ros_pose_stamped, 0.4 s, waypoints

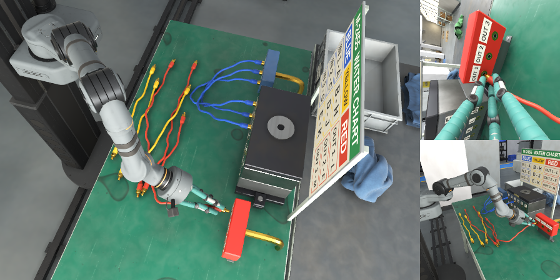R 726 -350 106, 82 -2 -58, -32 -85 -42, 21. Base. Camera 717 -647 1081, -6 48 -88, 97 23 6
pose: {position: {x: 0.7259, y: -0.3504, z: 0.1056}, orientation: {x: -0.853, y: 0.245, z: -0.445, w: 0.115}}
gripper: {position: 0.0207}
base: {forward: 0.0000, left: 0.0000, turn_left: 0.000}

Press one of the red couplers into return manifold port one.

pose: {position: {x: 0.7377, y: -0.3505, z: 0.1063}, orientation: {x: -0.855, y: 0.240, z: -0.445, w: 0.115}}
gripper: {position: 0.0097}
